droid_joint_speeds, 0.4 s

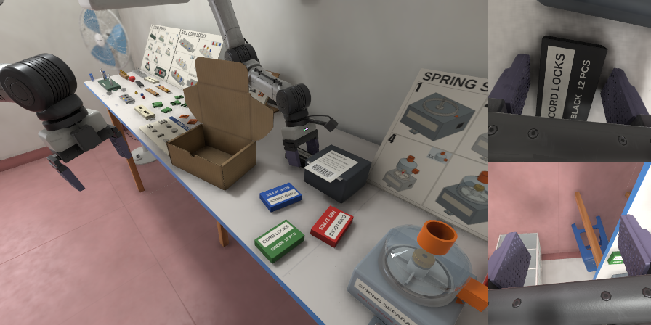R joints 24 49 -40 106 -124 83 23, 457 -300 166, 9 15 -98, -26 96 12, 94. L joints 19 5 -15 71 5 -70 15, 564 199 19, 32 1 -95, 3 -100 -1, 76. Torso joints 508. Base. Camera 960 -312 446, -66 48 -58, 61 79 -5

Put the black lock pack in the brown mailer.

[0.00, 0.00, 0.00, 0.00, 0.00, 0.00, 0.00, 0.00, 0.00, 0.00, 0.00, 0.00, 0.00, 0.00, 0.00, 0.55, 0.000, 0.000, 0.000, 0.000]
